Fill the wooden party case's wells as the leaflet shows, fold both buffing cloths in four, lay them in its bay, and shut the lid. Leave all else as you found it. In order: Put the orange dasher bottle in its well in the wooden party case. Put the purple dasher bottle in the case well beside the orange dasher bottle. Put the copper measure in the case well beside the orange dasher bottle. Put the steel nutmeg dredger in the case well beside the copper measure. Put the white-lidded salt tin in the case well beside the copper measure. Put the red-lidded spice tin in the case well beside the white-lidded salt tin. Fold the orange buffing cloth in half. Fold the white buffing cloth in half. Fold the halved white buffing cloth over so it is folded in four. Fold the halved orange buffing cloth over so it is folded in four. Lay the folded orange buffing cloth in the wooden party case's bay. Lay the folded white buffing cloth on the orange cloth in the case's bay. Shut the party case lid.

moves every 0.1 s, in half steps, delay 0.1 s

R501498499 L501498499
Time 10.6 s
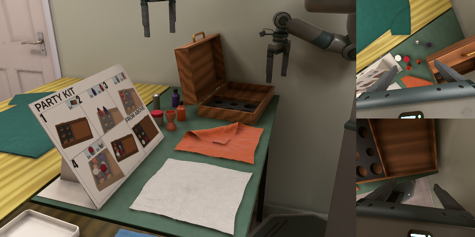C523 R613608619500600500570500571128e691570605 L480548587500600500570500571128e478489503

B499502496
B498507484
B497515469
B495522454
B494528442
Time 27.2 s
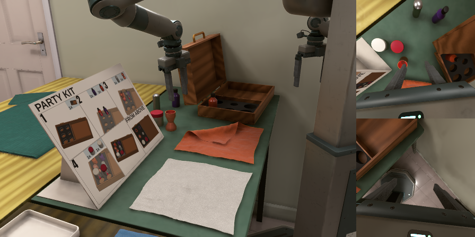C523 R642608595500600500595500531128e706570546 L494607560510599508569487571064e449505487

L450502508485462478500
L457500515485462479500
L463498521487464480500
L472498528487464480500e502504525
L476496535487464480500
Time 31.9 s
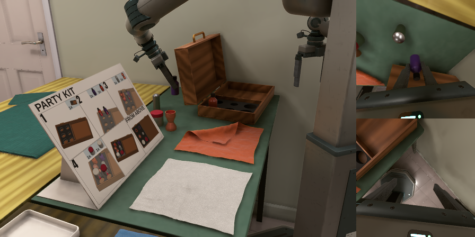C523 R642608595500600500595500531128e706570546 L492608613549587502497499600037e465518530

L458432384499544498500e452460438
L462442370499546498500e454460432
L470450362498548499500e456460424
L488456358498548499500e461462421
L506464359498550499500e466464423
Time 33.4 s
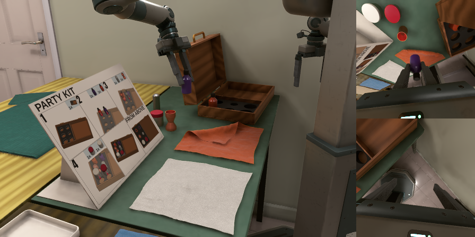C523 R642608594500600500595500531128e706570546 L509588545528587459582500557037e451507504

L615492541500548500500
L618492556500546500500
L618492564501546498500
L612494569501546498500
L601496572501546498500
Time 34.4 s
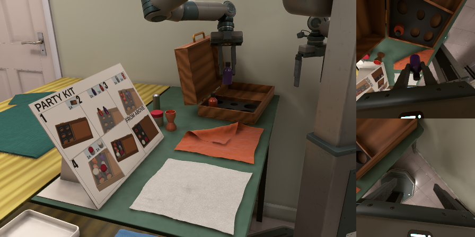C523 R643608595500600500595500531128e706570546 L549588573496586450600500491037e486515560

L479526629502546501500e581464579
L467532626502546499500e578480564
L466542607502540499500
L470554583504530501500
L480568551504518501500
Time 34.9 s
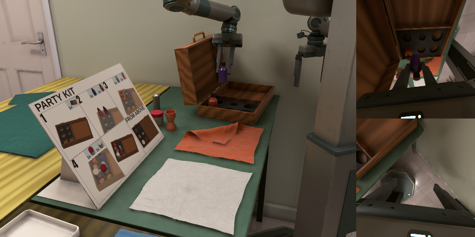C523 R643608595500600500595500531128e706570546 L545595599481586453592499461037e502511573

L489578526
L494580507
L496574499
L499550498
hold
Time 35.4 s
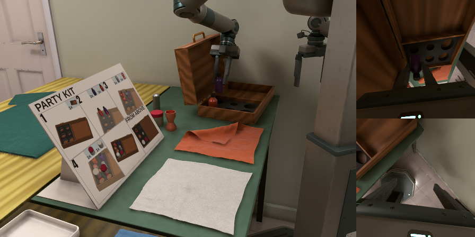C523 R643608595500600500595500531128e706570546 L543611604478587455590500456037e509519573

hold
hold
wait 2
L499498496
L497500495
hold
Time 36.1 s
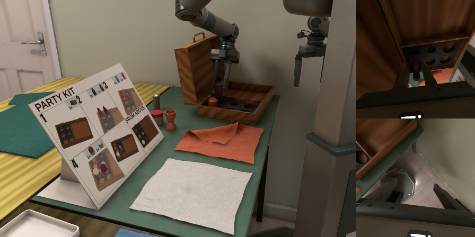C523 R643608595500600500595500531128e706570546 L543613604478587456590500456037e509519573

hold
hold
L498514499
L499530502
L500538500
L500534500
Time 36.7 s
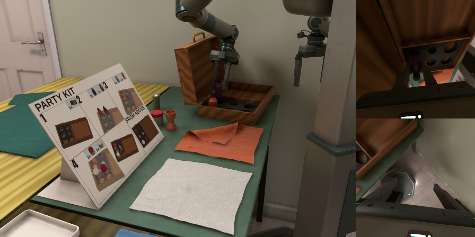C523 R643608595500600500595500531128e706570546 L542616604478587455590500456037e511521573

L501528498
L499524498
L499522498
L498522499
L501524498
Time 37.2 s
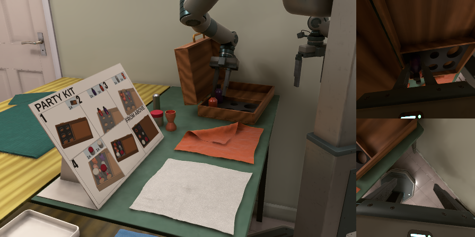C523 R643608595500600500595500531128e706570546 L542622604478587455590500456037e514525572

L501522498
L501516498
L499506498
L499500498
Le503496505
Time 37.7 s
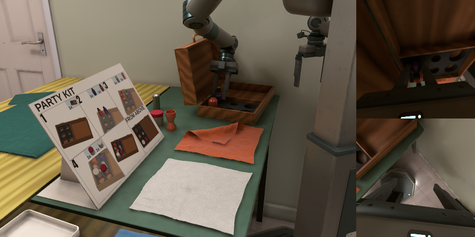C523 R643608595500600500595500531128e706570546 L543626604478587455590500456037e516526572

hold
hold
hold
hold
L499500498500500500510
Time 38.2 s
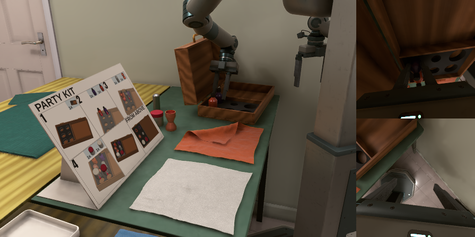C523 R643608595500600500595500531128e706570546 L543626604478587455590500456037e516526572

L499500498500500500508
hold
hold
L501482498
L499456498
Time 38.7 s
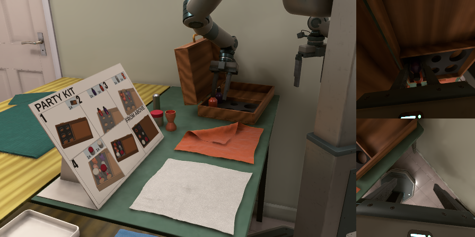C523 R643608595500600500595500531128e706570546 L543626604478587455590500456045e516526572

L498422493
L498396485
L498398462504494499506e424446490
L494424428511484499500
L492454397517474498512
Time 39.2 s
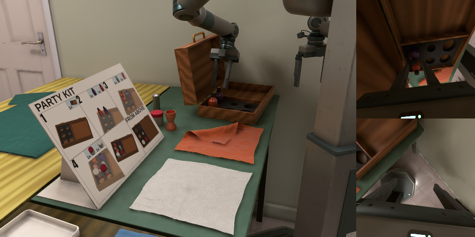C523 R643608595500600500595500531128e706570546 L542608600479588457591501458051e502517571

L489478377519468499500
L487488370521466497507
L481494369521466497500
L469496374521464497506
L452496382521464497500e395492379
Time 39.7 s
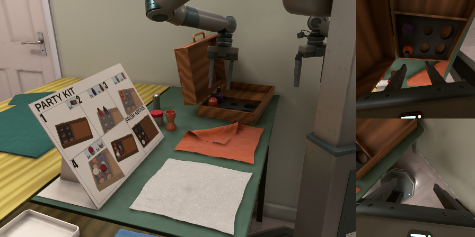C523 R642608595500600500595500531128e706570546 L539605574489594469598505481070e478517551

L432496395521464497500
L414496411523464498500
L397498427523466498500
L384498445521468497500
L378498460519470499500
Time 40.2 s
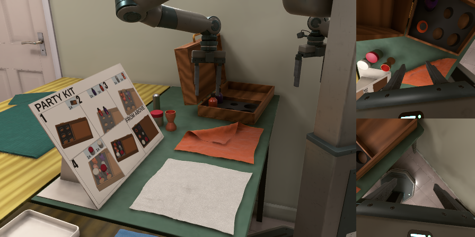C523 R642608595500600500595500531128e706570546 L520605556497599484600504507070e457511521

L373498471519470499500
L376502478521470499500e455442372
L377506480523470500500e464440379
L393514482519474499500
L417526484
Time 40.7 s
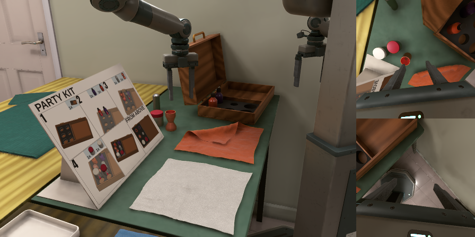C523 R642608595500600500595500531128e706570546 L495606552500600498596500529070e448500494

L447530488
L477522494502498501500
hold
L500500500
hold
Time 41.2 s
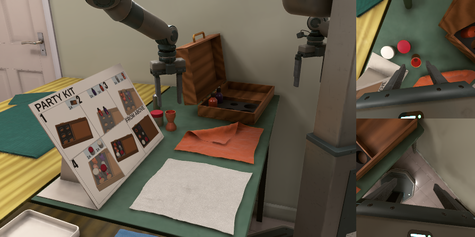C523 R642608595500600500595500531128e706570546 L488611550501600500595499532070e447499490

hold
hold
hold
L506498502
hold
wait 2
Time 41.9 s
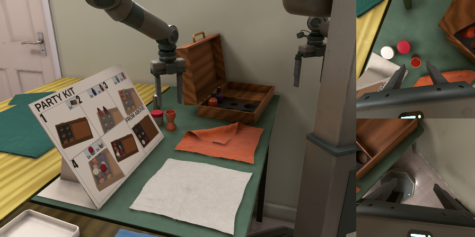C523 R642608595500600500595500531128e706570546 L488610551500600500595500532070e448499490

hold
L502520499
L502540499500500500496
L502556499
L502558499499500502491
L502554501
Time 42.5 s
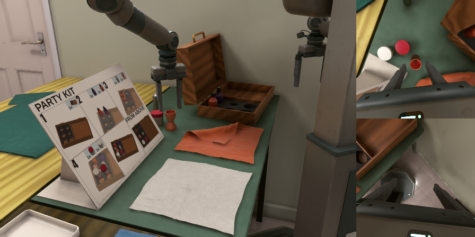C523 R642608595500600500595500531128e706570546 L488620551500600500595500532057e449503492

L502546499
L502528499
L502514499
L502502499
L502498501502500501473
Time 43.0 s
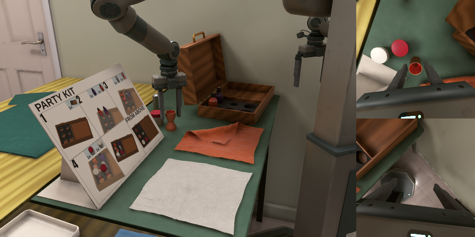C523 R642608595500600500595500531128e706570546 L488625551500600500595500532057e450507494

hold
hold
L501498498500500500500
hold
hold
hold
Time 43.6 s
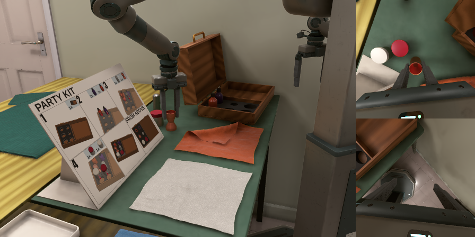C523 R642608595500600500595500531128e706570546 L488625551500600500595500532040e450507494

hold
L502470499
L502442499
L502406501
L506388500
L521384508e485450486
L542396515e493468511
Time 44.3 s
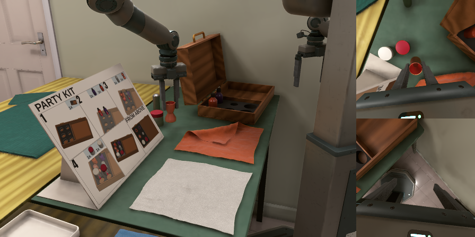C523 R642608595500600500595500531128e706570546 L488610551500600501595500532040e447499489

L571438529e502500546
L595478541e514530580
L613500550
L618500554
L621492552
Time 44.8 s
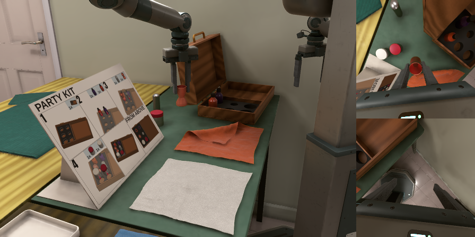C523 R642608595500600500595500531128e706570546 L504601558500600500595500532040e450503504

L621488550
L621482550
L621480552e558540617
L621478552e565534616
L619480552e569530613
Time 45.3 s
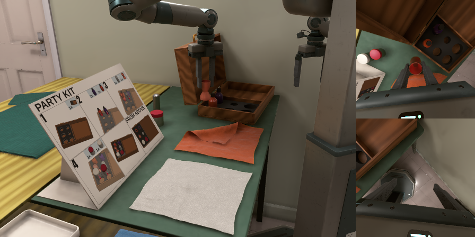C523 R642608594500600500595500531128e706570546 L529598570500600500595500532040e461513528

L611488548e574532602
L600502543e572534587
L574528532e559536559
L547550519
L521564506
